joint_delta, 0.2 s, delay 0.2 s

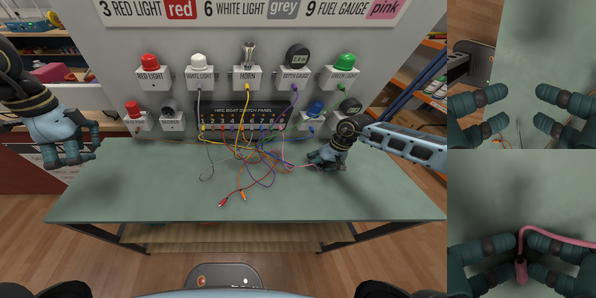R joints 99 67 -116 90 -87 72 124, 484 -399 -8, 0 -1 -100, 22 98 -1, 10, tips 19 -13 108, 19 13 108, -19 14 108, -19 -14 108. L joints 121 80 -94 120 -71 110 59, 362 327 221, 0 0 -100, 96 27 0, 25, tips 19 21 109, 19 -21 109, -19 -21 109, -19 21 109. Torso joints 645. Base. Head 0 48. Camera 131 1 503, 67 0 -74, 0 -100 0

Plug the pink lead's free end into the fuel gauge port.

R497499499499500497499490t500507500i500494500m500500501r500500501 L500499500499500500501501t500501500i500500500m500500500r500501500 E500500
